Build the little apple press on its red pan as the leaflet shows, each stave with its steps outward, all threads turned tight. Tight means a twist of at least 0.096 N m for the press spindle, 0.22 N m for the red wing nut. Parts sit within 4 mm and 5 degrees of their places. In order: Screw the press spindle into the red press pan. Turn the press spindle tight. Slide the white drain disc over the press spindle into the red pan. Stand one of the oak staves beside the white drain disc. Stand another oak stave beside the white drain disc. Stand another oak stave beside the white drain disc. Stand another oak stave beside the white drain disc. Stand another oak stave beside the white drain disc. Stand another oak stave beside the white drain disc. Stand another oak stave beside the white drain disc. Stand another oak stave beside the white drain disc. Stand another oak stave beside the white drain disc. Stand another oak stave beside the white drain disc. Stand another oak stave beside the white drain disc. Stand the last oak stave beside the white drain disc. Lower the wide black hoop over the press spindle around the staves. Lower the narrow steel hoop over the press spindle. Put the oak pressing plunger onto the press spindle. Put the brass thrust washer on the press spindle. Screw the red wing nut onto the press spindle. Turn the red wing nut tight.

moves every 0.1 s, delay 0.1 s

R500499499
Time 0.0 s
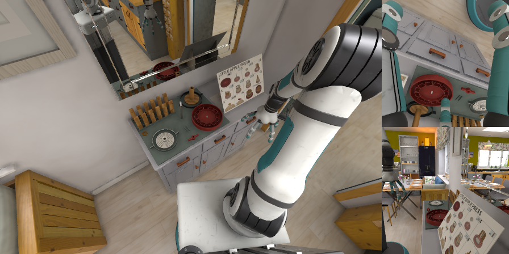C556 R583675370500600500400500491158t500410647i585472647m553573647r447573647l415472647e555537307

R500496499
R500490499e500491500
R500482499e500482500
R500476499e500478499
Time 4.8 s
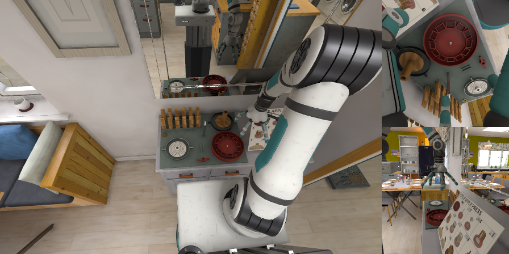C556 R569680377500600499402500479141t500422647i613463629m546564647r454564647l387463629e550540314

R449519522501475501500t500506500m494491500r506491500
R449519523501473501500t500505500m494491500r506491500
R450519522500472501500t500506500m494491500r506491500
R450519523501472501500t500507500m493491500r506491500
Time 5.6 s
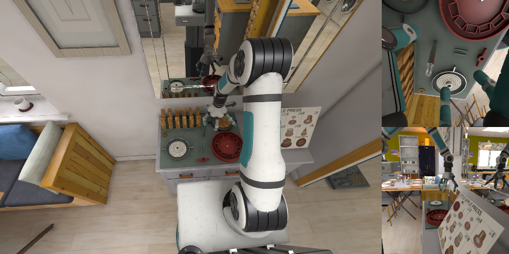C556 R525698397500600499445500417094t500439647i613463629m531542647r469542647l387463629e531556334

R472510512500495501500t500508500m493491500r507491500
R486505507t500509500m493490500r507490500
R497501502501500500500t500510500m493490500r507490500
R501499499t500510500m493490500r507490500
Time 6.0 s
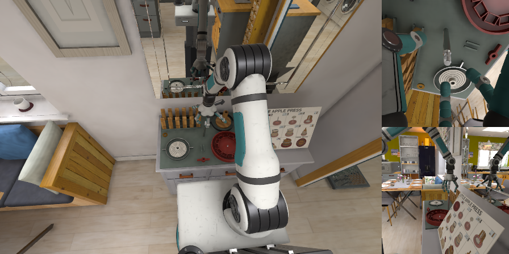C556 R517701401500600499448500414068t500451647i613463629m522531647r477531647l387463629e527560336

Rt500511499m493491499r507491499
Rt500511499m496495499r504495499
Rt500511500m497496500r503496500
Rt500511500
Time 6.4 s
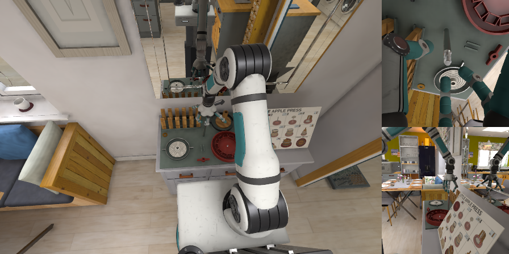C556 R517701401500600500448500414046t500464646i613463629m516523647r483523647l387463629e527560337

R502498499t500504500m499498500r501498500
Rt500509496i498501502m494492496r506492496l502501502
Rt500502500i501500500m500499500r500499500l499500500
Rt500500501m500499500r500499500
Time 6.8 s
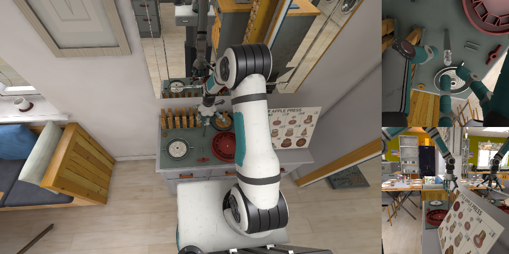C556 R517701401500600500448500414031t500474645i612464630m513518645r487518645l388464630e527560336

Rt500505498i497501503m498496498r503496498l503501502
R501503498t500500501i499500500m499499501r501499501l501500500
R500513497t500503501m498497501r502497501
R500522496t500504502i502499498m497496502r503496502l498499498
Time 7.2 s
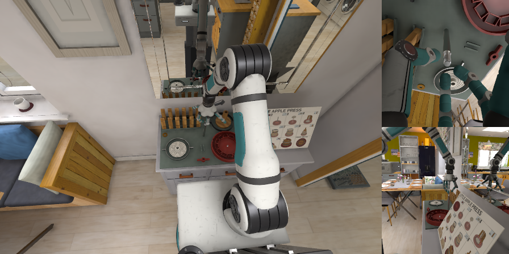C556 R517704401500600500448500414030t500474646i611464630m513517646r487517646l389464630e526561338

R500525498500500501500t500509500m494493500r506493500
R501523499t500511500m497496500r503496500
R501516499m496495499r504495499
R501509498m500499500r502497500
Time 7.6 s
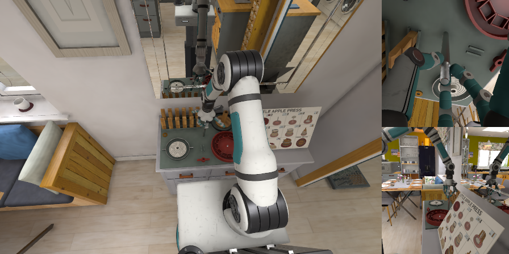C556 R516714400500600499448499414013t500485647i613463629m509512647r492512647l387463629e526568342

R501504499t500506496i498501502m495493496r505494496l501500501
R501502499t500515490i494502505m491487491r509488491l503501503
Rt500517488i494502505m489485489r510486489l505502504
Ri494502505r509488490l506502505
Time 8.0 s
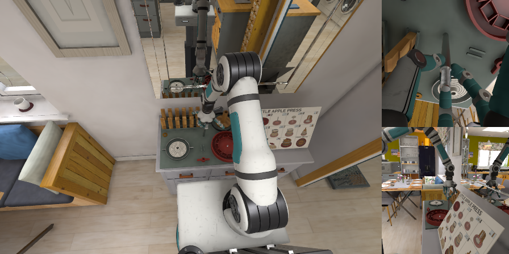C556 R516715400500600500448499414010t500486646i609465633m508511646r493509646l390464631e526568343

Rt500517489i494502505m489485489r509487490l506502505
Ri494502505m490486489l506502505
R501496499i494502504r509488491l506502504
R501489499i494502504l506502504
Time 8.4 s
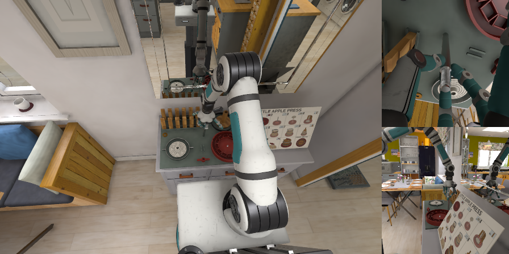C556 R516715400500600500448499414009t500486646i602467638m508510646r493509646l397467637e526568342

R502481500t500518488i493502504m489485489r510487490l506502504
R503476499t500520486i493502504m488483487r511486488l506502504
R508475495500499500500i493502504l506502503
R519481488500498500500i493502503l506502503
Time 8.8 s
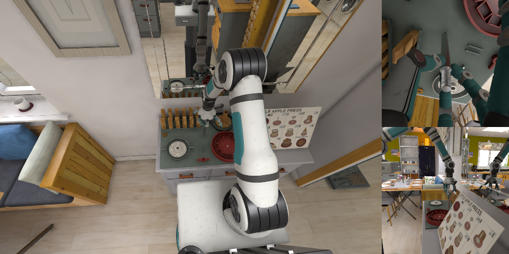C556 R518706399500600500449500414009t500486645i594469643m508510646r493509645l404469641e527562338

R533487481500498500500t500520486m488483486r511485488l505501503
R546491475500497500500l503501502
R553493471500496500500t500521486m487482486l503501502
R554495469500497500500
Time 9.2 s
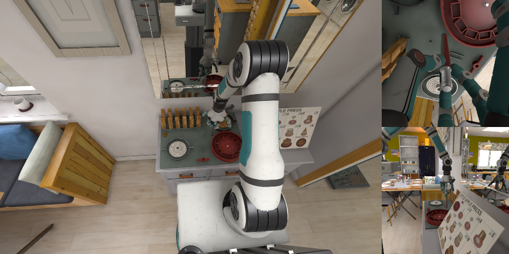C556 R536702389499600500453500412009t500486645i589471645m507510646r493509645l409470644e537554332

R551498470499497500500r512485487
R543502475
R532506481500499499500
R518511489
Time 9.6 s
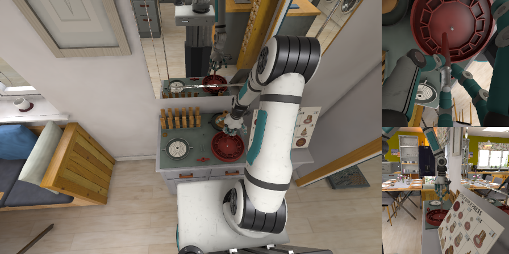C556 R554703379499600500456500410009t500486645i589471645m507510646r493509645l411471645e547552329

R507513495
R501507499
hold
hold
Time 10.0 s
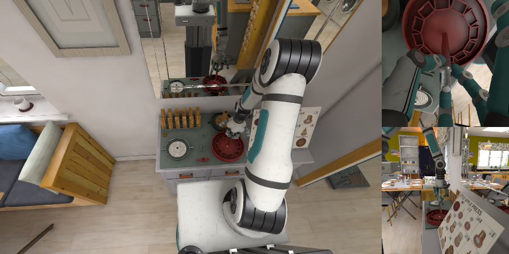C556 R556707378500600500456500410009t500486645i589471645m507510646r493509645l411471645e548554331

hold
hold
hold
R500499499
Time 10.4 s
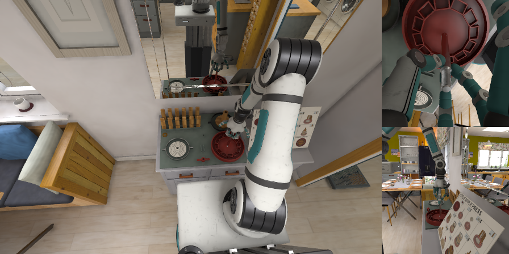C556 R556707378500600500456500410009t500486645i589471645m507510646r493509645l411471645e548554331

hold
hold
R499499499498500500500t500520486m488481485r511485488
R498499498497500499500
hold
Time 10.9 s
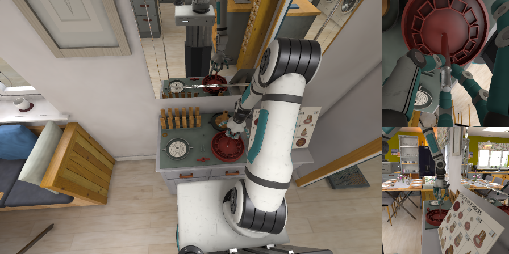C556 R556707378500600498456498410009t500486645i589471645m508510646r493509645l411471645e548554332

R500500499
R501501500
R501502500
R500502499
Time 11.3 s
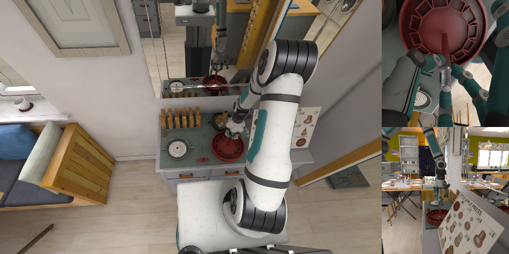C556 R555708378501600497456498410009t500486645i589471645m508510646r493509645l411471645e548555333

R500501499
R500500499
hold
hold
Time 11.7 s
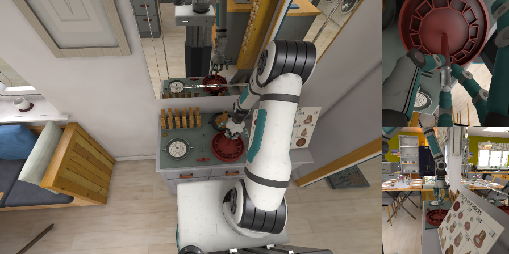C556 R555709378501600497456498410009t500486645i589471645m508510646r493509645l411471645e548556333

R501500499502502501500
R501501499503504501500t501519487r511486489
R501502499502505500500
R501502499501509500500
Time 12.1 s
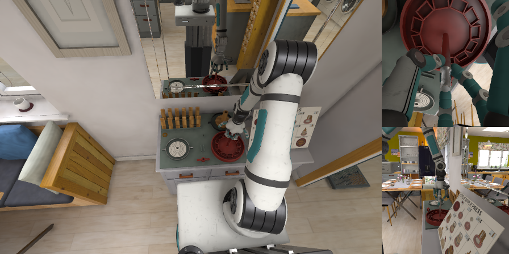C556 R555710378500600500451500413009t500486645i589471645m508510646r493509645l411471645e548556333

R501500499500525500500t501519487m488483486r511487489
R501499500500543500500
R501499500500551500500
R501499500500552500500
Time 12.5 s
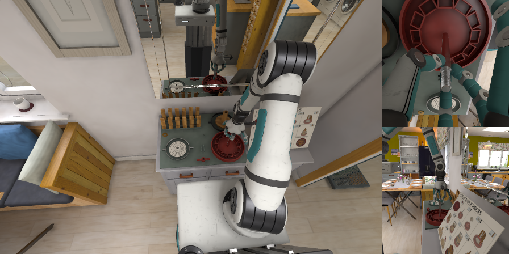C556 R555710378500600500412499452009t500486645i589471645m508510646r494509645l411471645e548556333

R501499499500552500500
R501499499500552500500
R501499499500552500500
R501499499500552500500t501519487m487482485
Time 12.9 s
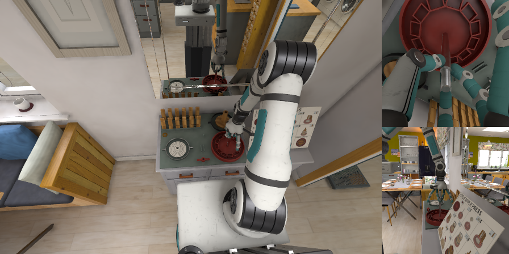C556 R555710378499600500404500529009t500486645i589471645m508510646r494509645l411471645e548556333

R501499499500552500500
R500499499500552500500
R500499499500552500500
R500499499500551500500
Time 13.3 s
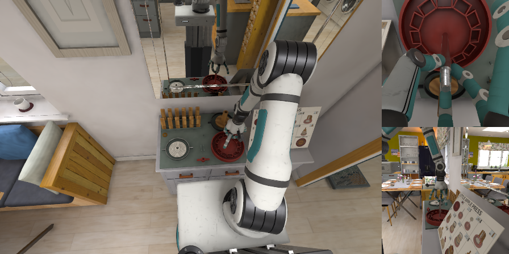C556 R556710378500600500454500589009t500486645i589471645m508510646r494509645l411471645e548556333

R500499499500552500500
R499499499500552500500
R499499499500552500500
R499499499500552500500
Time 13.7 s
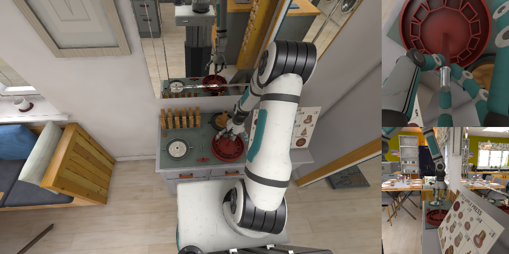C556 R556710378500600500531500595009t500486645i589471645m507510646r493509645l411471645e548556334

R499499500500552500500
R499499500500552500500
R499499500500552500500
R499499500500552500500
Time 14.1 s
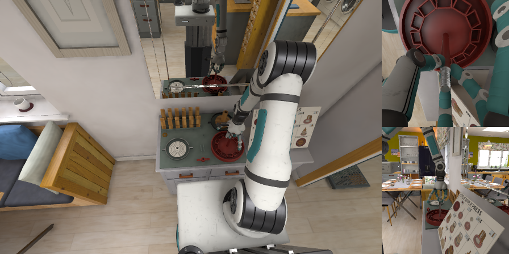C556 R556711378500600499590500544009t500486645i589471645m507510646r493509645l411471645e548556334

R499499501501552500500t501520487m488481485r512486488
R499499501501552500500
R499499501501552500500
R499499501500552500500
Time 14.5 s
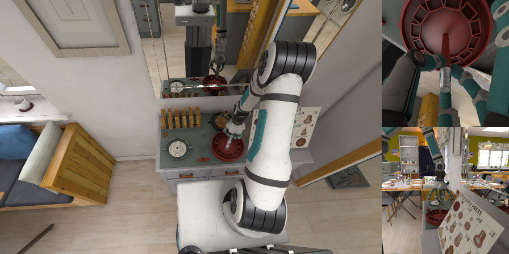C556 R556711378500600500594500467009t500486645i589471645m507510646r493509645l411471645e548556334

R499499501500552500500
R500499501501552500500
R500499501501552500500
R500499502500552500500t501519487
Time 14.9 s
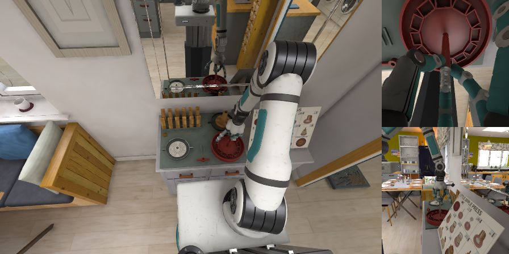C556 R556711377500600500542500409009t500486645i589471645m508510646r493509645l411471645e548556334

R500499502500542500500
R501499501501521500500
R501499501
Rt501520487m487480484
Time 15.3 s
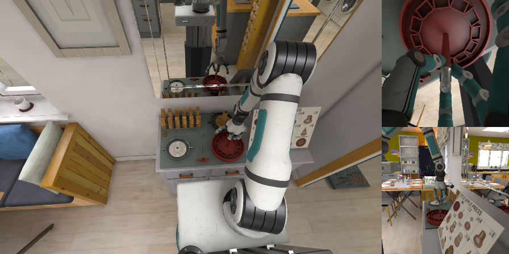C556 R556711378500600500505500400009t500486645i589471645m508510646r494509645l411471645e548556334

Rt501520487
Rt501511494m493488492r507492494
R501499501500496500500t500501499m499499499r501499499
R501498501500484500500t500499500m500501500r500501500
R501499501501466500500
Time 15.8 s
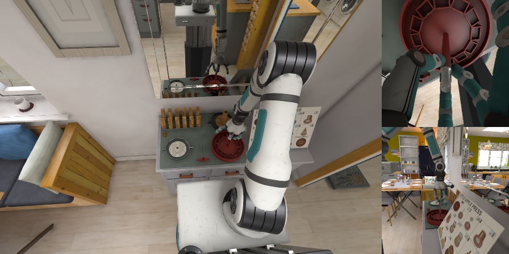C556 R556710378500600499515499401013t500485645i589471645m508512646r492511646l411471645e548556334

R501499500501453500500t500499499m501499499r500500499
R501499500500448500500t500499500m501499499
R501499500500447500500t500496500i503499499m503501499r499503499l497499499
R501499500501447501500t500497500m503502499r499503499
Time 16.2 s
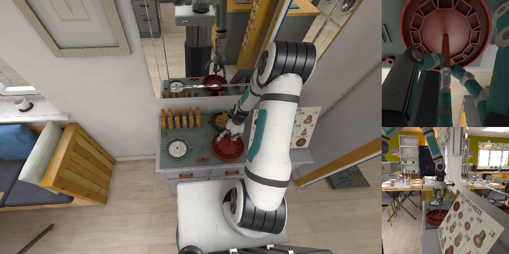C556 R556710378500600499578499438016t500483645i589471645m509513646r490512646l410471645e548556334

R501499499501448501500t500499500
R501499499500449500500m501501500
R500499499500448500500t500500501i506498496m501501501r499501501l494498496
R500500499500448500500t500499501i513496492m501501501r499502501l488496492
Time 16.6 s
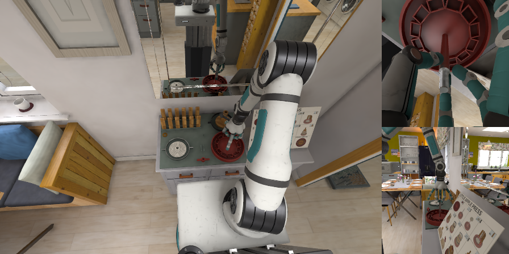C556 R556710378500600500599500513020t500482645i593470643m511515646r490515645l406470643e548556333

R500500499500449500500t500498501i516495490l487496492
R500499499500449500500i513496491m500501501r499501501l487496490
R501499499500448500500i509497493l491497493
R501499499500448500500
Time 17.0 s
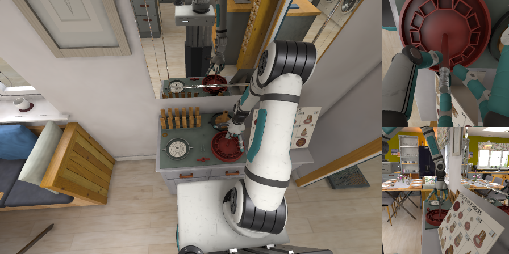C556 R556710378500600500561500580024t500480646i609464632m512516647r488516647l392465634e548556333

R500499499500449501500i503499497
R500499499500449501500l497499497
R501499499500448500500i501500499
R500499499500448500500
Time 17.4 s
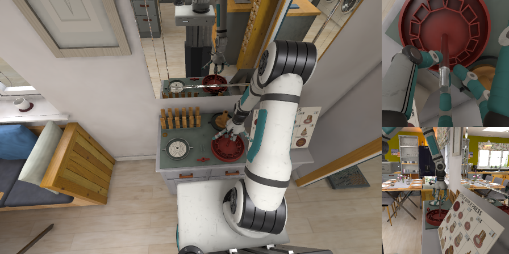C556 R556710378500600499486500599024t500480646i610464632m512516647r488516647l389464631e548556333

R500499499501449500500l497499497
R500500499501449500500i503499497l497499497
R500500499500448500500
R500499499500448500500
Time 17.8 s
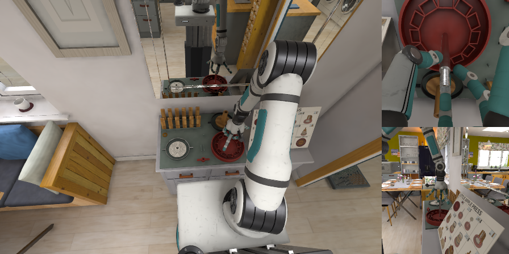C556 R555710378500600500420500560024t500480646i611464631m512516647r488516647l389464631e548556334

R501499499500449500500
R501499499500449500500
R500499499500448500500
R500499499500448500500
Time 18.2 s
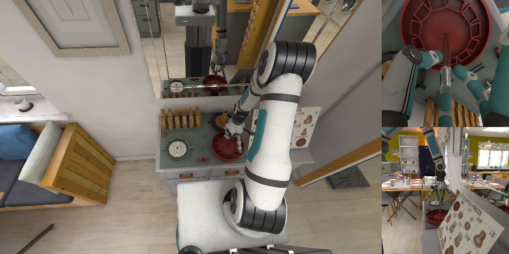C556 R555710378500600500401500485024t500480646i611464631m512516647r488516647l389464631e548556333

R501499499500449500500
R501499499501449500500
R500500498501449501500
R500500498500452500500
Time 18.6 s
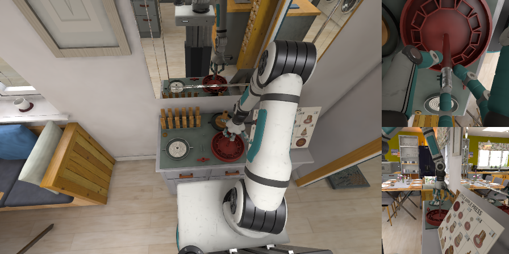C556 R555710378500600500441500419024t500480646i611464631m512516647r488516647l389464631e548556333

R501499499500470500500
R501499499500490500500
R501499499
hold
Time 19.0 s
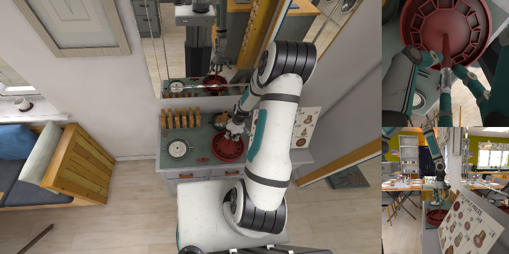C556 R556710378500600500465500406024t500480646i611464631m512516647r488516647l389464631e548556333

Rt500501501i502499498m499498500r501498500l499500499
R500499499500502500500t500504501m497495500r503495500
R500499499500504500500t500505500m497495500
R500499499500506500500t500506499m496495499r504495499l498499498
R500499499500509500500t500504498m497497498r502497498
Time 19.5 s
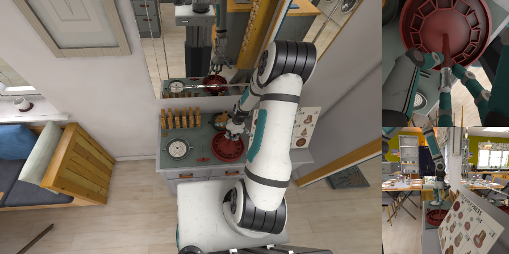C556 R556710378500600500461500408015t500484647i612463630m510513647r491512647l390464632e548556333

R500499499500525500500t500509495i498501502m494493495r505493495l500500499
R501500500500542500500t500512492i494502505m492490492r507491493l504501504
R501499500500550500500t500513492i492503507m491490492r507490493l507502506
R500499499501552500500t500516490i493502506m490488490r508488491l506502505
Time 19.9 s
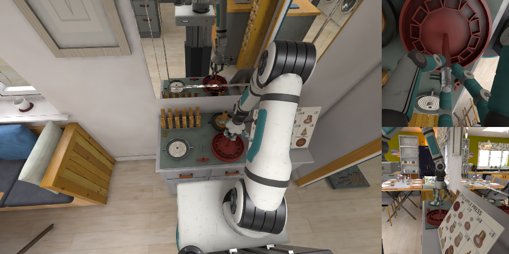C556 R556711378500600499424499435011t500487645i608465634m509511646r492511646l392465634e548556334

R500499499501552500500t500520486i496501503m487484487r511485488l506502504
R500498499500552500500i497501502l504502503
R500498499500552500500t500521486l503501502
R500498500500551500500i498501502m486484487l505502503
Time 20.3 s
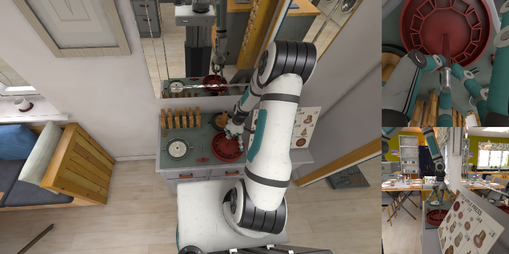C556 R556711378500600500400500510010t500487645i601467639m509511646r493510645l399467639e548556333

R500498500500551500500i497501502r511485488
R499498500500552500500t500521485i498501501l504501503
R499498500500552500500i500500499l505501502
R500498500500552500500l503501501
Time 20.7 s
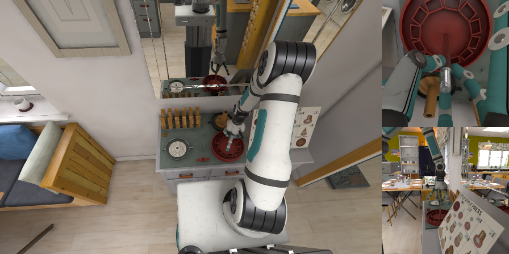C556 R556711378500600500437500578010t500487645i595469643m509510646r492510645l403469642e548556334

R499498500500552500500l500500499
R499498500500551500500r512486489l503501501
R500498500501551500500l505502502
R500498500501552500500
